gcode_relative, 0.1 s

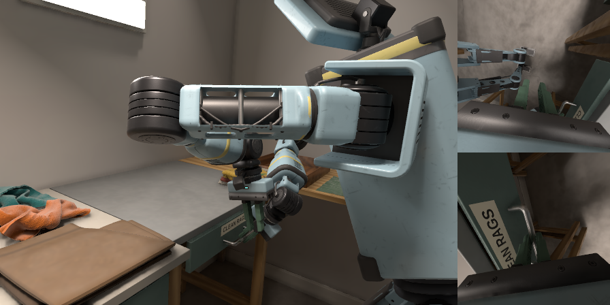R 396 -1 730, 63 2 -77, -77 -3 -63, 11. L 277 156 864, -23 -3 -97, 97 3 -23, 19. Base. Camera -58 792 1192, 55 -81 -19, -82 -57 7

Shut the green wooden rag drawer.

T1 G91 G1 X1.9 Y0.0 Z0.0 A0.0 B0.0 C0.0 S6.9
